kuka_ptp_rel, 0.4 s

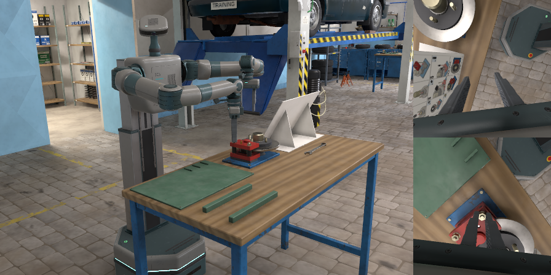R joints 83 14 -86 96 -97 93 41, 580 22 105, 1 0 -100, -65 76 0, 16. L joints 84 64 -73 132 96 -100 2, 443 318 189, 0 0 -100, -92 -40 0, 60. Torso joints 740. Base. Camera 1704 -1426 621, -65 72 -27, 75 66 -3

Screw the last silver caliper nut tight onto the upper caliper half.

R: PTP_REL {A1 -1.64, A2 -0.03, A3 2.20, A4 0.03, A5 -1.25, A6 1.67, A7 46.94}
R: GRIP(8.9)
